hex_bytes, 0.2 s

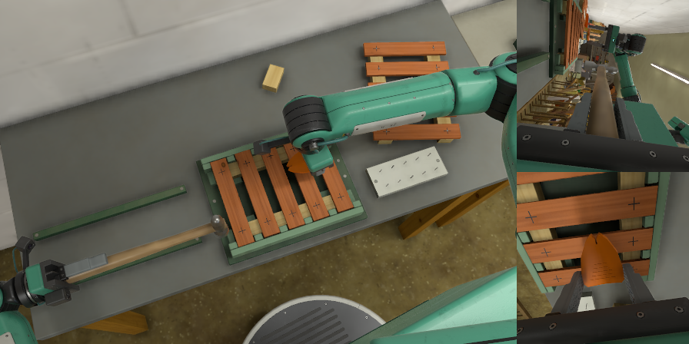R 117 963 383, 16 98 8, -38 -1 92, 54. L -284 916 155, 94 -5 33, -5 -100 -2, 32. Base. Camera 1060, 0 94 34, 100 0 0

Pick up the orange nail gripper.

82C7768948188038659867FC802801800800800FFF800800800
